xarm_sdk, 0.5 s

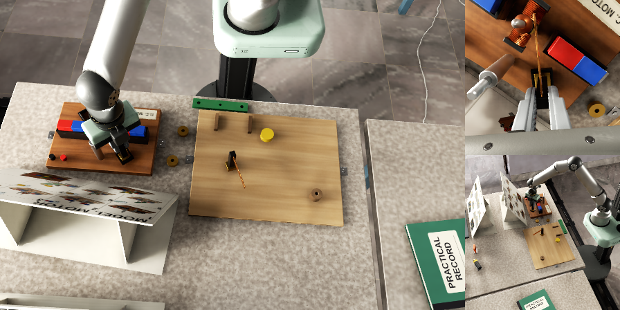R 471 -344 77, 0 -1 -100, -56 83 0, 13. Base. Camera 911 -154 923, -43 8 -90, 5 100 6
arm.set_servo_cartesian([471.4, -344.3, 76.7, -179.8, -0.3, -145.8])
arm.set_gripper_position(102)
base.move(0.0, 0.0, 0.0)

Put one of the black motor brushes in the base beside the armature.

arm.set_gripper_position(210)
base.move(0.0, -0.1, 0.0)
